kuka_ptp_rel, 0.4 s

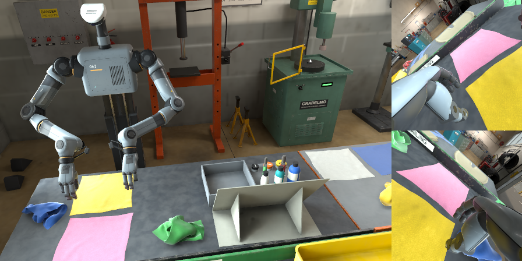R joints 23 45 -52 100 13 -59 64, 580 -186 904, -1 0 -100, 100 -5 -1, 50, tips 17 14 123, 27 80 125, 6 80 124, -13 40 67. L joints 28 30 -55 95 7 -67 62, 581 68 914, 0 1 -100, -100 4 0, 50, tips 16 -14 124, 27 -80 125, 6 -80 124, -13 -41 66. Torso joints 799. Base. Camera 1659 220 1782, -86 14 -50, 18 98 -4

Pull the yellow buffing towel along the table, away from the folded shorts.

R: PTP_REL {A1 1.15, A2 -4.17, A3 -1.74, A4 -9.80, A5 -2.47, A6 5.83, A7 0.51}
R: GRIP(50.5)
L: PTP_REL {A1 2.36, A2 -5.63, A3 -2.18, A4 -12.72, A5 -1.31, A6 7.22, A7 0.85}
L: GRIP(49.6)
